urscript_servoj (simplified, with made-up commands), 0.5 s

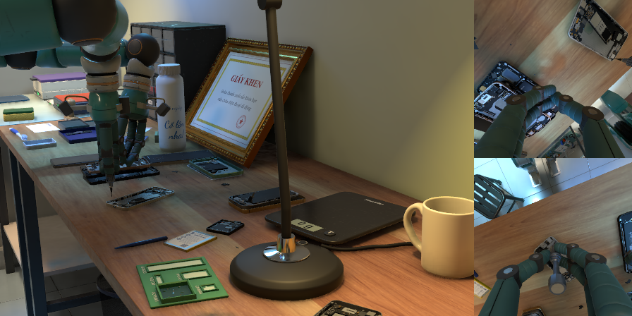R joints 116 52 -88 104 95 -77 4, 482 -71 75, 0 0 -100, 30 96 0, 4, tips 0 -11 145, 12 10 146, -12 11 146. L joints 100 38 -64 66 -84 96 -88, 552 70 52, -28 -13 -95, -70 -65 29, 0, tips 0 5 145, 12 -3 147, -12 -5 146. Torso joints 382. Base. Camera 172 -1256 391, 43 87 -25, 90 -45 -2
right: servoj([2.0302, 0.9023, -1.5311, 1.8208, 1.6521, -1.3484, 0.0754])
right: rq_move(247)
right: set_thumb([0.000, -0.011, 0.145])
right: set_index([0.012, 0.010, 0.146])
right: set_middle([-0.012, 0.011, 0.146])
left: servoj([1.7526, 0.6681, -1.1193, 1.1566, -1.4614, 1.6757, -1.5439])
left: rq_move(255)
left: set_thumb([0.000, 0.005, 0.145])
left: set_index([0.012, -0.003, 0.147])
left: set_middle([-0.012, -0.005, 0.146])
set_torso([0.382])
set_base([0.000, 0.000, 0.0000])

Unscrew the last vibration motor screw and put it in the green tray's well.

right: servoj([2.0481, 0.9009, -1.5562, 1.8223, 1.6633, -1.3309, 0.3475])
right: rq_move(255)
right: set_thumb([0.000, 0.010, 0.134])
right: set_index([0.012, -0.004, 0.140])
right: set_middle([-0.012, -0.008, 0.137])
left: servoj([1.7501, 0.6663, -1.1205, 1.1538, -1.4622, 1.6739, -1.5459])
left: set_thumb([0.000, 0.003, 0.144])
left: set_index([0.012, -0.001, 0.146])
left: set_middle([-0.012, -0.004, 0.145])
set_torso([0.383])
